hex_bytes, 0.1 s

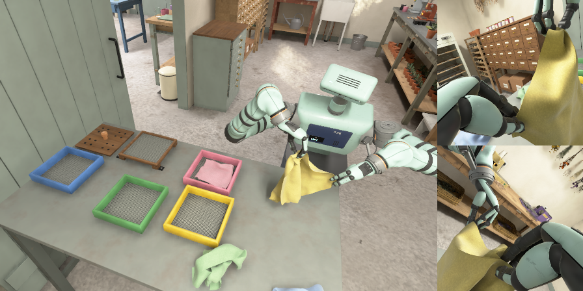R 277 526 619, 17 97 -19, 66 -25 -70, 0, tips 14 33 103, 17 45 105, 3 46 104. L 411 604 580, -53 82 23, 67 24 70, 0, tips 12 -35 105, 19 -41 105, 4 -41 105. Base. Camera 858, 3 63 77, 100 -4 0

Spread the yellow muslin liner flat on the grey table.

7F57F38047E87D689FFFF8008008008008008008008008007FF7EE79F845761812FFF800800800800800800800800800800800800
